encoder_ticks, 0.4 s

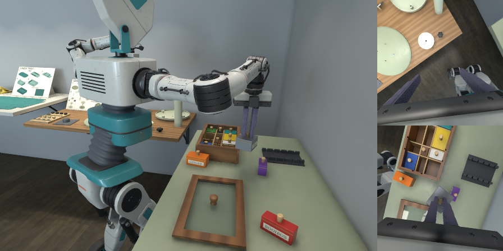R joints 81 113 -69 119 102 -95 -27, 265 -500 169, 8 5 -100, 57 -82 0, 15. L joints 141 66 -113 113 -63 104 -134, 360 320 276, 0 0 -100, 0 -100 0, 128. Torso joints 324. Camera -531 -839 480, 74 59 -32, 62 -78 2
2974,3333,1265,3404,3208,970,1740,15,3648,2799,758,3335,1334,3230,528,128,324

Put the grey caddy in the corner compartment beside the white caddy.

2963,3161,1294,3448,3206,959,1766,0,3648,2799,758,3336,1334,3230,528,128,324
